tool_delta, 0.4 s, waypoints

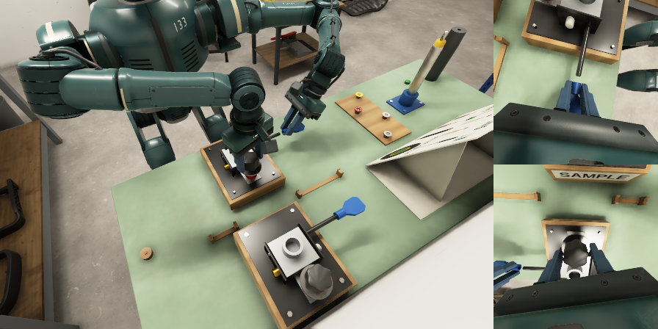R -16 485 375, 0 100 0, -73 0 -68, 51. L 95 539 533, -46 85 -24, -47 0 88, 17. Base. Camera 606, -4 80 60, 100 5 0

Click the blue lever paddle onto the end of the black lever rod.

R499500474504495499500 L513500505500499500492 B500500500
